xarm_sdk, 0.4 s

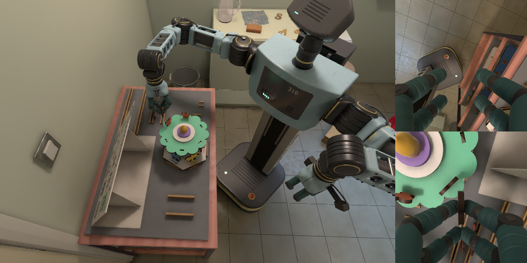R 435 -328 228, 6 11 -99, 86 -52 0, 0, tips 19 -8 130, 19 7 131, -19 5 130, -19 -5 130. L 359 249 307, 0 0 -100, 91 -41 0, 33, tips 19 25 131, 19 -25 131, -19 -25 131, -19 25 131. Base. Camera 717 186 936, -37 -39 -84, -72 69 0
right.set_servo_cartesian([434.8, -328.3, 227.7, -180.0, -7.1, 59.0])
right.set_gripper_position(0)
right.move_thumb(18.9, -7.9, 129.8)
right.move_index(18.6, 7.4, 130.7)
right.move_middle(-18.6, 4.6, 129.8)
right.move_ring(-18.6, -4.8, 130.1)
left.set_servo_cartesian([359.3, 249.2, 306.6, -180.0, -0.1, 65.8])
left.set_gripper_position(251)
left.move_thumb(18.6, 24.7, 131.0)
left.move_index(18.6, -24.5, 131.3)
left.move_middle(-18.6, -25.2, 131.1)
left.move_ring(-18.6, 24.7, 130.8)
base.move(0.0, 0.0, 0.0)

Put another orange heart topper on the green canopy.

right.set_servo_cartesian([489.0, -255.0, 214.9, -180.2, -12.8, 71.6])
right.move_thumb(19.1, 15.1, 116.7)
right.move_index(18.6, -27.3, 104.8)
right.move_middle(-18.6, -27.3, 104.6)
right.move_ring(-18.6, 27.6, 104.6)
left.set_servo_cartesian([359.6, 249.4, 306.7, -180.0, -0.1, 65.8])
left.set_gripper_position(253)
left.move_thumb(18.6, 24.4, 131.1)
left.move_index(18.6, -24.8, 131.3)
left.move_middle(-18.6, -25.4, 131.1)
left.move_ring(-18.6, 24.0, 130.4)
base.move(0.0, -0.1, 0.0)
